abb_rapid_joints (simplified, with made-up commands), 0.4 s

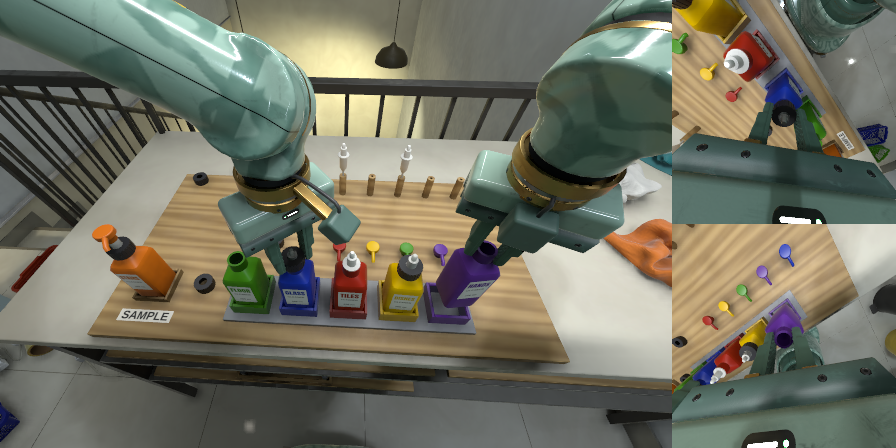R joints 105 45 -72 135 -131 134 65, 381 -172 194, 11 -5 -99, -41 -91 0, 23. L joints 146 18 -124 123 139 -67 138, 386 69 157, 0 0 -100, -60 80 0, 31. Torso joints 234. Base. Head 2 50. Camera 189 4 463, 64 2 -77, 4 -100 0
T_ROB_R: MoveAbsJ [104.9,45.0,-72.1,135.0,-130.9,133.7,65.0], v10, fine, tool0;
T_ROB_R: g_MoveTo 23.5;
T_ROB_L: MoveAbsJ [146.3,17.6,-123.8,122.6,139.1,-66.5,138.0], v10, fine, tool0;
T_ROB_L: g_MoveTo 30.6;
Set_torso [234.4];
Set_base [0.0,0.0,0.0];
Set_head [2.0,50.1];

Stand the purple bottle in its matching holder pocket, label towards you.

T_ROB_R: MoveAbsJ [103.3,43.9,-72.2,134.7,-133.0,134.9,73.2], v30, fine, tool0;
T_ROB_R: g_MoveTo 19.9;
T_ROB_L: MoveAbsJ [146.3,17.6,-123.8,122.7,139.2,-66.5,138.0], v10, fine, tool0;
T_ROB_L: g_MoveTo 20.7;
Set_base [0.1,-0.1,0.0];
